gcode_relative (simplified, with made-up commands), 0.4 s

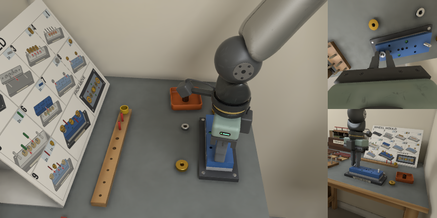R 465 -112 56, 0 0 -100, -16 -99 -1, 18. Base. Camera 546 321 532, 7 -76 -64, -100 -9 0

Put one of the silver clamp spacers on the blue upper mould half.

G91 G1 X0.0 Y0.0 Z-1.7 A0.0 B0.0 C0.0 S30.2
